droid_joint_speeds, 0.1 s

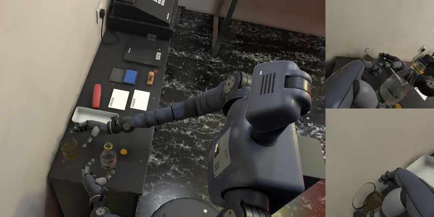R joints 17 23 -33 65 79 6 31, 648 -183 86, 58 74 -34, 79 -61 -1, 76, tips 15 5 126, 21 94 126, 4 97 125, -12 98 122, -28 99 105. L joints 16 8 -26 69 91 -44 -9, 513 -54 116, -25 -91 -34, -96 26 0, 80, tips 15 1 124, 24 -94 125, 6 -94 125, -10 -40 66, -21 -39 60. Torso joints 848. Camera 348 472 1281, -3 -60 -80, -98 -14 14

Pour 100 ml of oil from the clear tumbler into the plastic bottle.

[0.39, -0.23, -0.48, -0.58, -0.27, 0.28, 0.47, 0.18, 0.000, 0.000, 0.000, 0.000, 0.011, -0.005, 0.000, 0.000, 0.000, 0.000, 0.000, 0.000, 0.010, -0.010, 0.005, -0.01, -0.21, -0.08, -0.15, -0.08, 0.15, -0.08, 0.32, 0.000, -0.014, 0.000, 0.000, 0.000, 0.000, 0.000, 0.017, 0.000, 0.000, 0.000, 0.000, 0.000, 0.000, 0.000, 0.001]
